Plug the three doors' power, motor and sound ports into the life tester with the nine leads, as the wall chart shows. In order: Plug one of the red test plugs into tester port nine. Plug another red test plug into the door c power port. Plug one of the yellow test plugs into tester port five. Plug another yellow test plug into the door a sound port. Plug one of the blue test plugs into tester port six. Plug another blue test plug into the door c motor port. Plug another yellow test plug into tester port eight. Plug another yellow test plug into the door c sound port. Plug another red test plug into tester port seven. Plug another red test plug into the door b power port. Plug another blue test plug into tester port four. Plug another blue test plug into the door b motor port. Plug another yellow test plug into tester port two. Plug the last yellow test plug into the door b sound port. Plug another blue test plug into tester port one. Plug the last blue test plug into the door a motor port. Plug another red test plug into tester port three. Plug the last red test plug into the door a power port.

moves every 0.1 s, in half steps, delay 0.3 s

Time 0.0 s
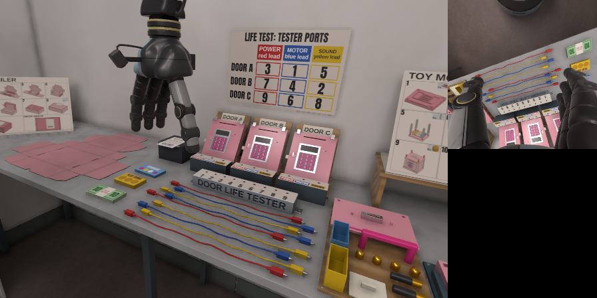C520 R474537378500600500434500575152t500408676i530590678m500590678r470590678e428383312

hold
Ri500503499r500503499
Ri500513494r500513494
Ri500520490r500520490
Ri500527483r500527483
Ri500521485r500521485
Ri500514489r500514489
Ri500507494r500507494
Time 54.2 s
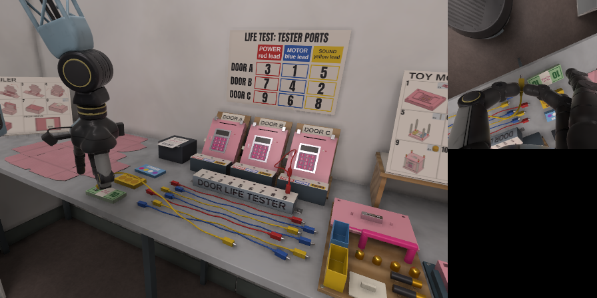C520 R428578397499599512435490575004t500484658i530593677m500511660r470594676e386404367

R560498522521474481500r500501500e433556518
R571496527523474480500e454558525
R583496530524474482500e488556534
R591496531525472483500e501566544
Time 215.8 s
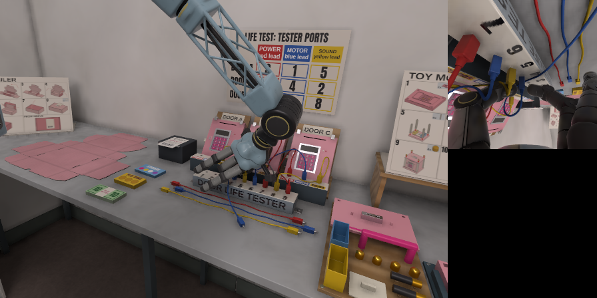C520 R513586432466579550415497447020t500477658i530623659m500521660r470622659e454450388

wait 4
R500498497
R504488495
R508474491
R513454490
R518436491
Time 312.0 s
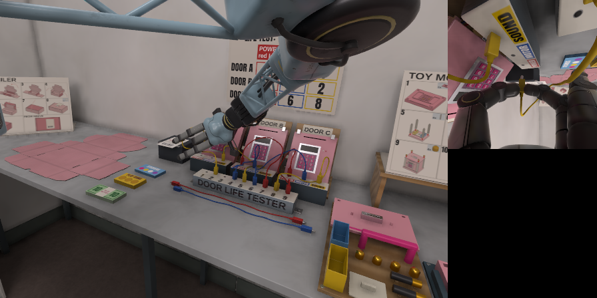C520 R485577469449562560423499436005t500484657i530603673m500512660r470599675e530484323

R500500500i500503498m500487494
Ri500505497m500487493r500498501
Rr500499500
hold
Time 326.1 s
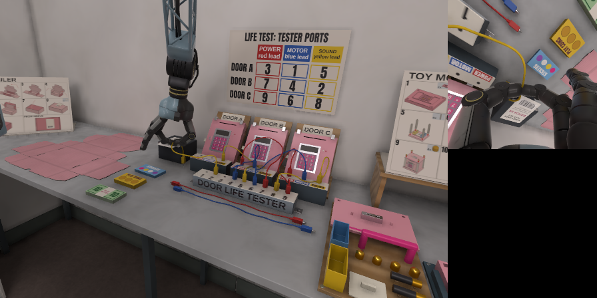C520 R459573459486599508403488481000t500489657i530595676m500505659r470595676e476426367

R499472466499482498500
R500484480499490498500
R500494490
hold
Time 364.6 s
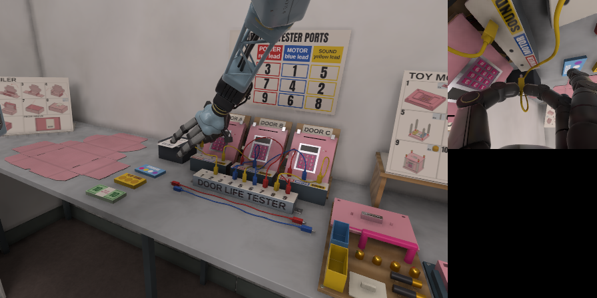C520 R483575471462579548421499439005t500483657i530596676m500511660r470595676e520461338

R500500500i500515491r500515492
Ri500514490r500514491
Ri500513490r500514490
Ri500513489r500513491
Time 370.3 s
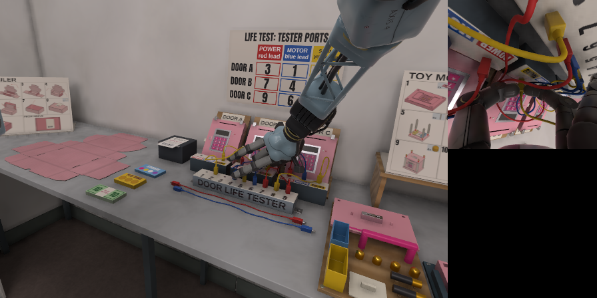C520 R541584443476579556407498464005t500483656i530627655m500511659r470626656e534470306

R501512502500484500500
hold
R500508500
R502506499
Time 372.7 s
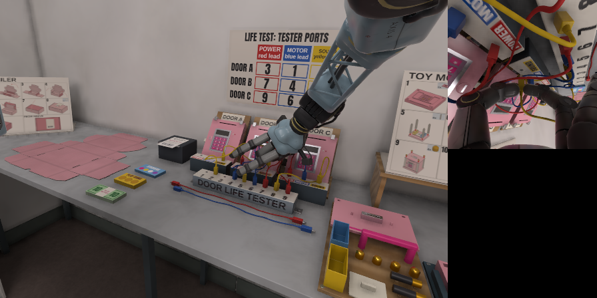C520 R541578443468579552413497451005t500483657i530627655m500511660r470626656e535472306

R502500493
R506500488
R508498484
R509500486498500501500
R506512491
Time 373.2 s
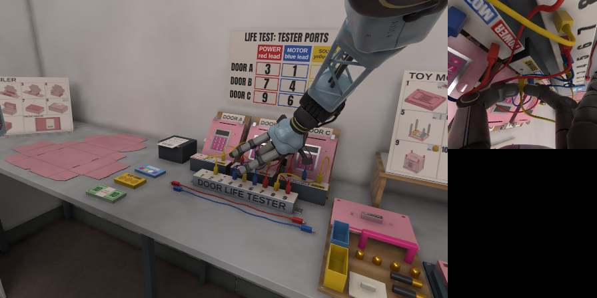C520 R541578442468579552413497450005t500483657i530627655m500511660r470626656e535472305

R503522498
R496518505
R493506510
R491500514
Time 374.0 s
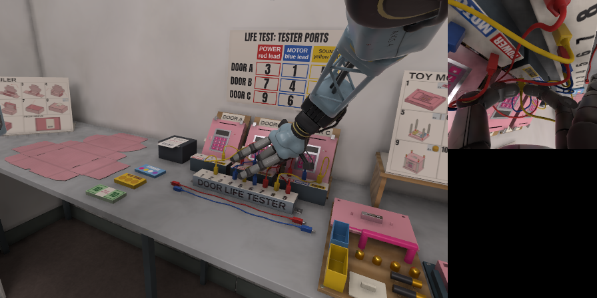C520 R541581442468580551413497450005t500483657i530627655m500511660r470626656e535474307

R500512500
hold
R500508500
hold
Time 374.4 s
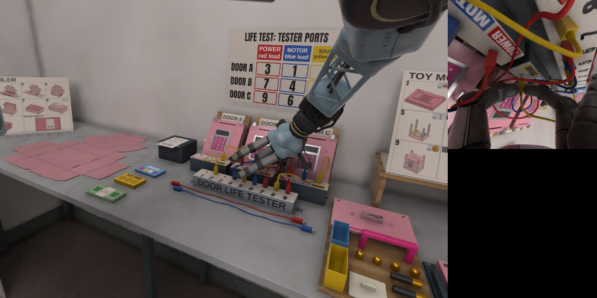C520 R540582443468580551413497451005t500483657i530627655m500511660r470626656e535475307

hold
R500510500500488500500
R500516500500478500500
R501516502500474500500
R501516502500478500500
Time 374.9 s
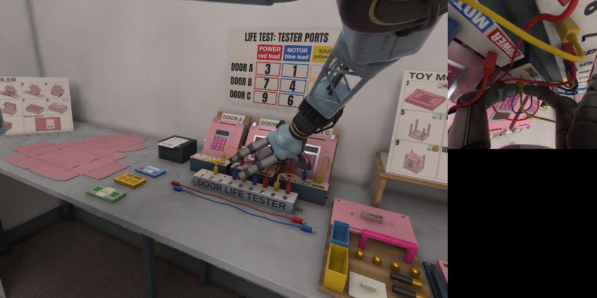C520 R540582443467580551414497450005t500483657i530627655m500511659r470626656e535476308

R500516503500494500500
R498516501498514501500
R498512501500524500500
R497512500500524500500
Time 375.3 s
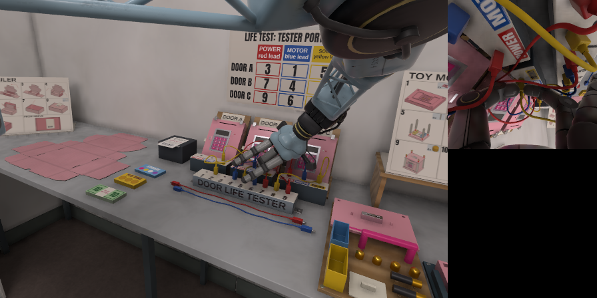C520 R541583443460579545423497437005t500483656i530627655m500511659r470626656e534482310

R499512498500516500500
hold
R500508500
R500506500
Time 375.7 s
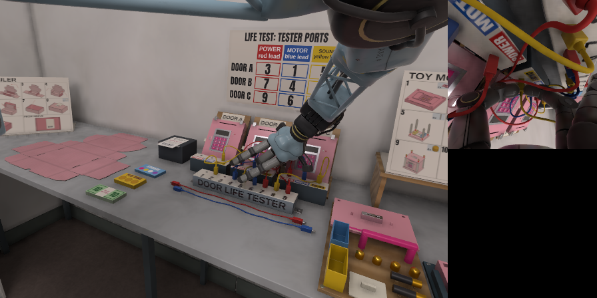C520 R541584443467580551414497449005t500483656i530627655m500511659r470626656e535477308

hold
R500504500
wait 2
R500500500
R497498500
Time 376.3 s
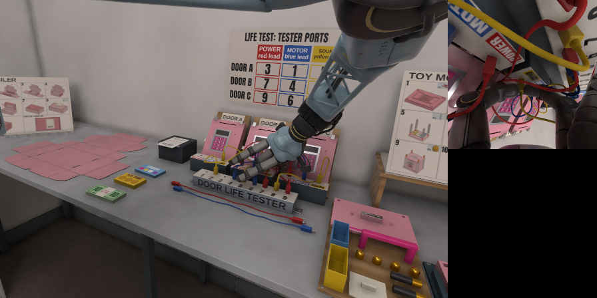C520 R541584443468580551413497450005t500483656i530627655m500511659r470626656e535476307

R497498500
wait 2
Rt500498501i500498502m500507501r500499501
Rt500494502m500512501
R500502500t500493502m500513501
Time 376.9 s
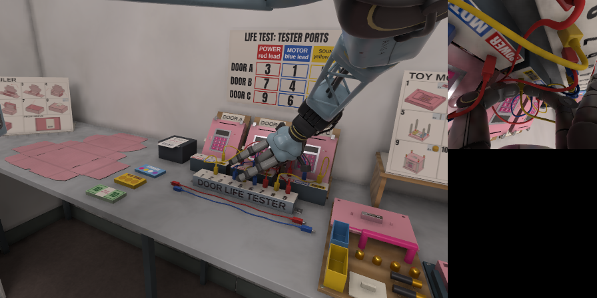C520 R540584443468580551413497450005t500482657i530627655m500511659r470626656e535476307

Rt500494501m500508500
Rm500501500
Rm500498500
hold
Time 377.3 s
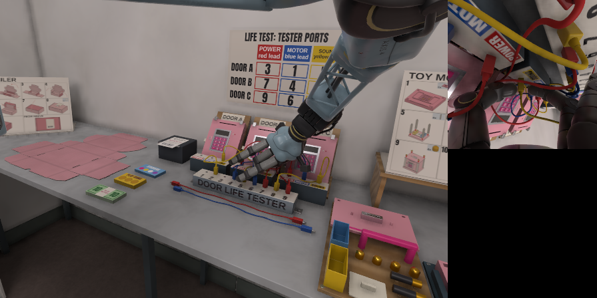C520 R540584443468580551413497450023t500477658i530625657m500523660r470625657e535476307

hold
R502492496m500499500
R504484492t500501500
R507470490496500498500
R512464489492500496500t500502500
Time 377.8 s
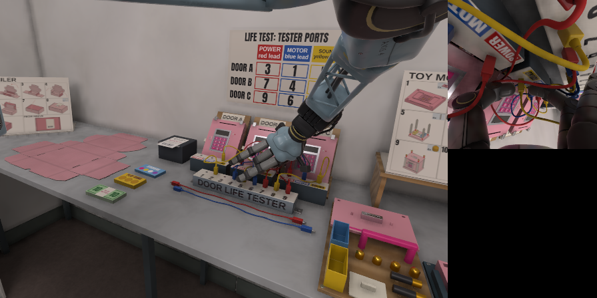C520 R540584443468580551413497450023t500475658i530625657m500521660r470625657e535476307

R514466492483498490500
R514474495475498487500
R514478502470498483500
R514482505465498481500
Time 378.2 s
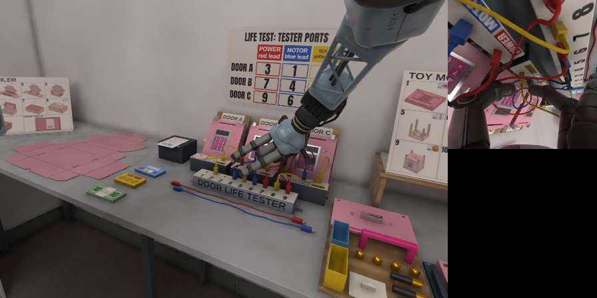C520 R543578440470582548413497450021t500476658i530625657m500521660r470625657e534470307

R515482504464500479500
R514478505467500480500
R510466503472500483500
R507454502480500487500
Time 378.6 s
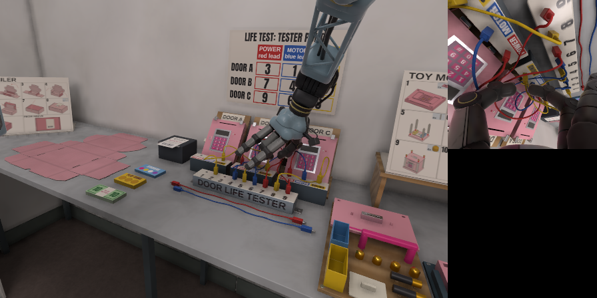C520 R546573440481595525413496450020t500477658i530625657m500521660r470625657e525455324

R506456501490500493500
R502466499
R500482500497498500500
R498492501
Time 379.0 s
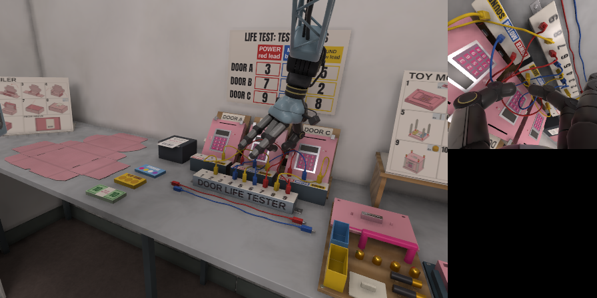C520 R548565440490599511413497451020t500477658i530625657m500521660r470625657e519447333

hold
hold
hold
hold
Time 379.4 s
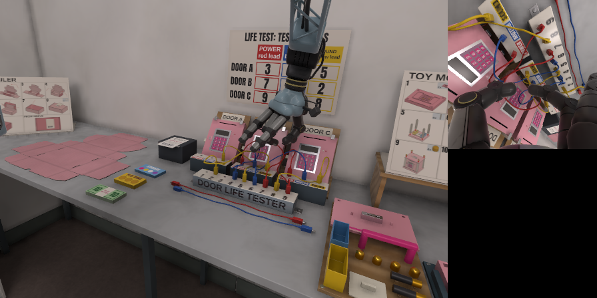C520 R548563440490599510414496450020t500477658i530625657m500521660r470625657e518446334

R494502495504502502500
R485504486508506504500
R472508476516508508500
R458512471523510510500
R452516463528512511500
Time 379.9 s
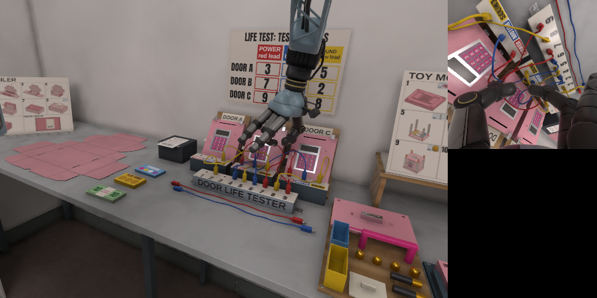C520 R547563439489599513413496451020t500477658i530625657m500521660r470625657e519445331

R445516461530514513500
R443520458531514514500
R444524460531512511500
R447530463530512510500
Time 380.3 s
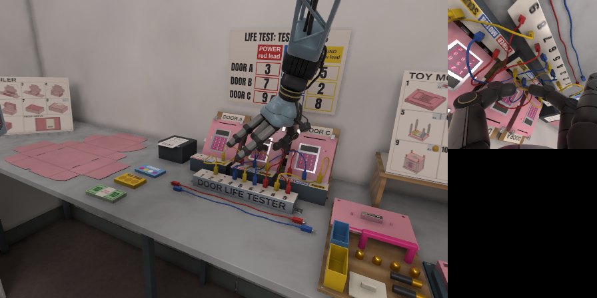C520 R537567433484593532409499459020t500477658i530625657m500521660r470625657e524440315

R453534468527510509500
R465530477522506509500
R478522484515504506500
R488510491
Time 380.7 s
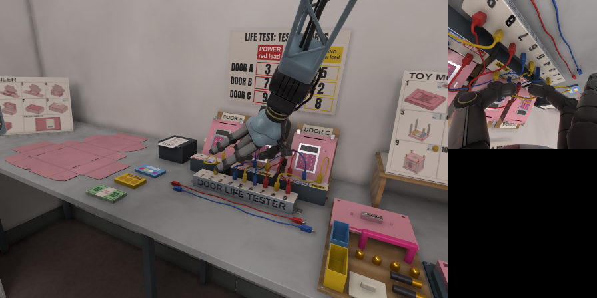C520 R525572426482583552405500468020t500477658i530625657m500521660r470625657e530441299

R495504496503500500500
hold
hold
hold
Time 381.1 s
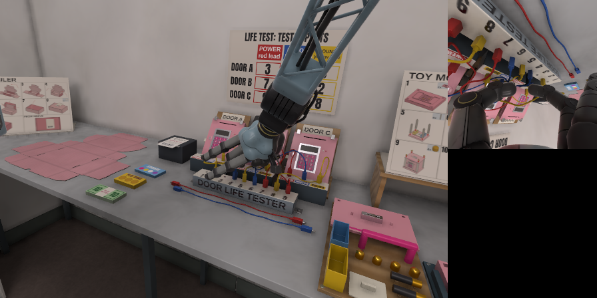C520 R522575424482579558405500469020t500477658i530625657m500521660r470625657e532445294

hold
R499512506
R497526512
R496534515
R497532512
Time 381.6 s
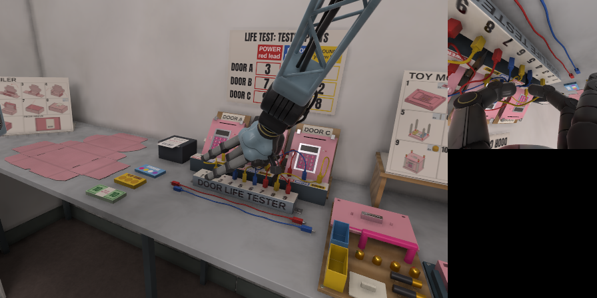C520 R522575424481579558405500469020t500477658i530625657m500521660r470625657e532446295

R496534511501502502500
R497532512
R499522508
hold
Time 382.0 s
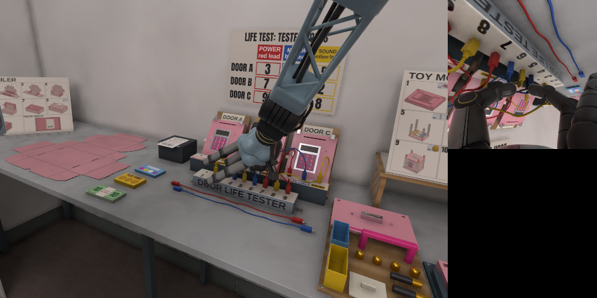C520 R521582427481579558405500469020t500477658i530625657m500521660r470625657e533451299

hold
Rm500498500
R497510500t500502502m500495500
Rm500495500
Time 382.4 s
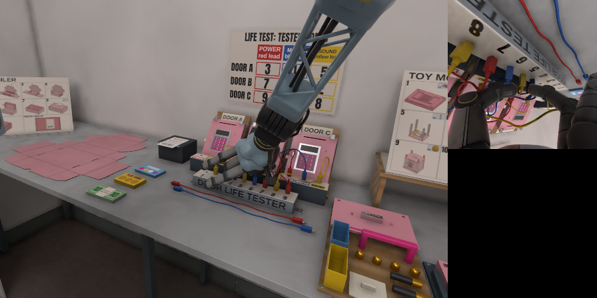C520 R521584428482579559405501470018t500479656i530625657m500521660r470625657e532452301

R498510501t500502502m500495500
R498510501t500502502m500495500
Rt500502502m500495500
Rt500499501m500501500
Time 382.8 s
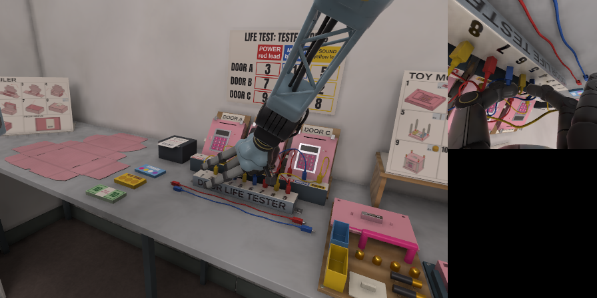C520 R521585428482579559405501470012t500481656i530625657m500516660r470625657e532452301

Rt500501499i500499501m500494497r500498502
Rt500502499i500497502r500497503
Ri500497503
Ri500497502r500497502
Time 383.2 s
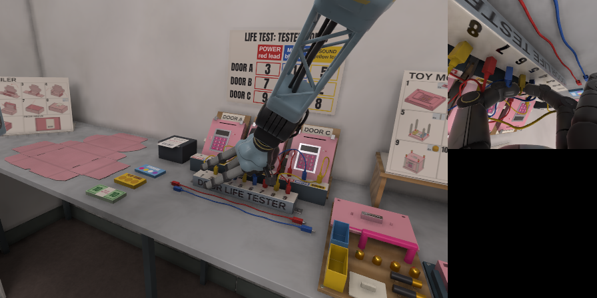C520 R521585429482579559405500470008t500482657i530625657m500514660r470625657e533453301

Ri500495504
R499506498501498502500i500496503r500499501
R500512500501486502500i500497502r500497502
R501516502500474500500
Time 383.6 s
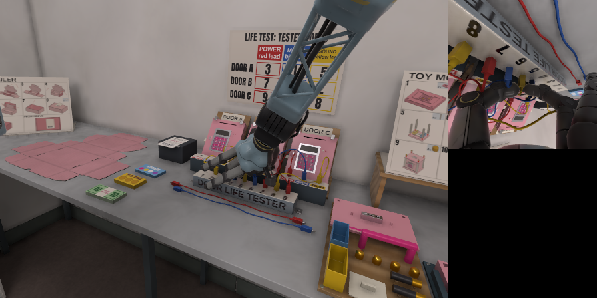C520 R521585429482579559405500470008t500482656i530621660m500513660r470620661e533453301

R503516500498468501500
R501514502500470503500i500499501m500495499r500499501
R501514502501494502500t500503499i500498502m500494498r500498502
R498514501501518502500
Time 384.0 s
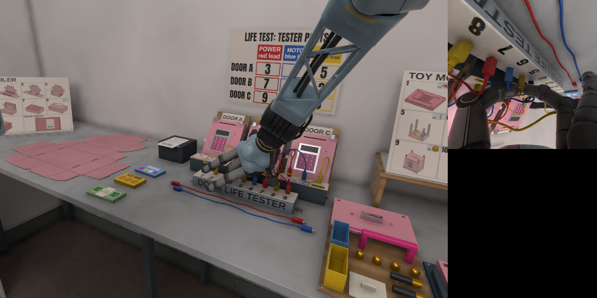C520 R521586428475579556409501458007t500482656i530617663m500513659r470617663e536464295

R496506501500530500500t500504499i500497502m500492497r500497502
R499506498500532500500
R499506498500520500500t500505498i500497502m500491496r500497502
hold
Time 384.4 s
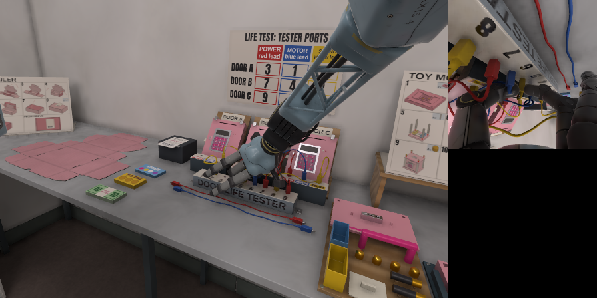C520 R521588429474579556409500458007t500482656i530615665m500513659r470615665e535462297

R502504499t500506498i500498502m500489496r500497502
R500500497
Rt500507498i500497502m500488495r500497502
Rt500508497i500499501m500487494r500497502
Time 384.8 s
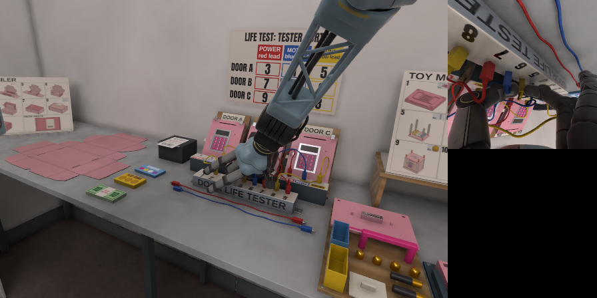C520 R521588429481579558405500469007t500482656i530612667m500512659r470612667e533456301

Ri500499501m500486493r500497502
Rt500509496i500499501m500485492r500497502
Ri500500499
R499504498t500510495i500501499m500484491r500497501
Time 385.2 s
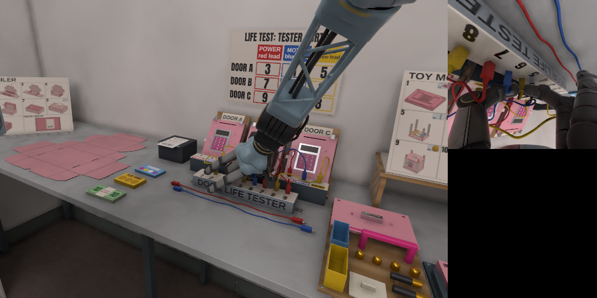C520 R521587429481579558405500469006t500483657i530611668m500512659r470609669e533456300

R497506500i500499500m500483491r500497501
Ri500495503m500483490r500498501
Rt500511495m500482490r500498501
Rt500511494i500495503m500481489r500498502
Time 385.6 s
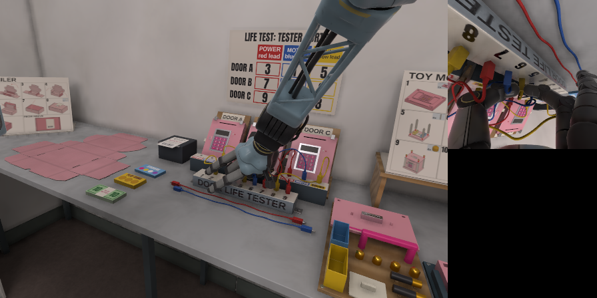C520 R521587429481579558405500469006t500483657i530610668m500512659r470605671e533456301

Rt500512494i500496502r500497502
hold
R499506498t500508496i500504498m500487492r500504497
Rt500500499i500515491m500499498r500515490
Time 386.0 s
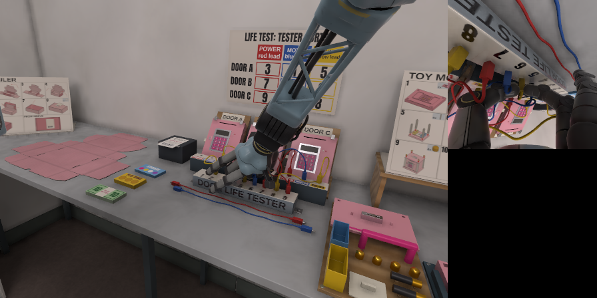C520 R521587429481579558405500469006t500483657i530603672m500512659r470602673e533456301

Rt500495501i500518488m500507501r500516489
Rt500494501m500509501r500514490
Rt500494502i500507494m500509502r500509493
Rt500495502i500505495m500504501r500506495
Rr500504497
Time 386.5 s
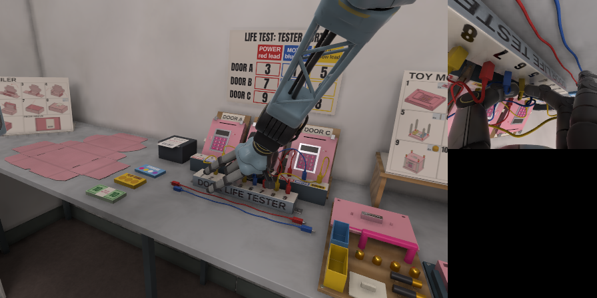C520 R521588429481579558405500469011t500481656i530618663m500515659r470616664e533456301

Ri500505496m500499500r500503498
Ri500503497
R500502500i500504496
hold
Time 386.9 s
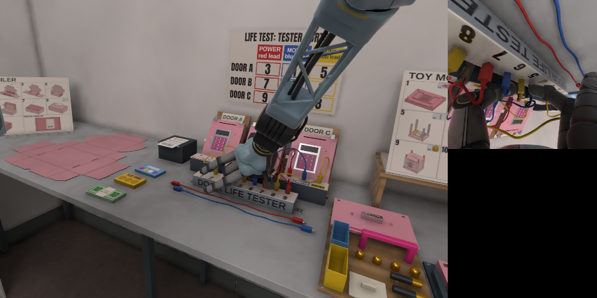C520 R520588429481579558405500469022t500476658i530620661m500521660r470624657e533456301

Rt500500501
R500498497t500501500
R501492494
R503478490t500502500
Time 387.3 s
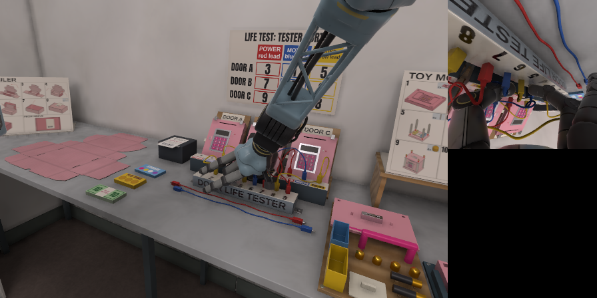C520 R520588429481579558405500469022t500475658i530625657m500521660r470625657e533456301

R508462487
R516438485t500502499
R522422489
R524418495
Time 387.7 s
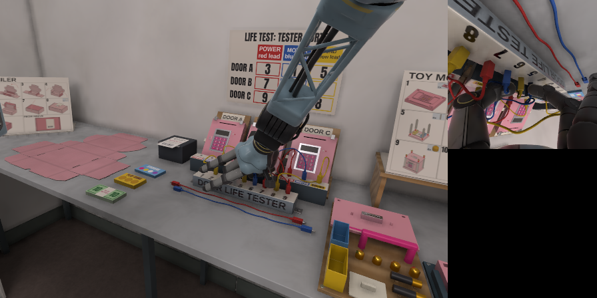C520 R521584427481579558405500469021t500476659i530625656m500521660r470625657e533453298

R521426501
R516444501
R510464500e494480489
R504482502
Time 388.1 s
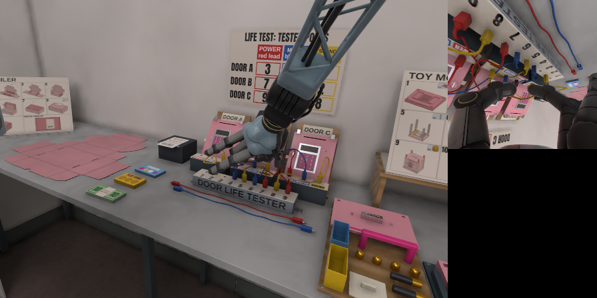C520 R526568426481579559405500469020t500477658i530625656m500521660r470625657e532444291

hold
hold
hold
hold
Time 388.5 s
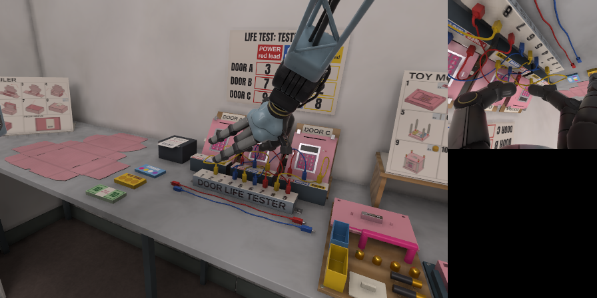C520 R527563426481579558405500469020t500477658i530625656m500521660r470625657e531442290

R493506500500496500500
R487514502500492500500
R476524505500484500500
R466534508500478500500
R462540509500476500500
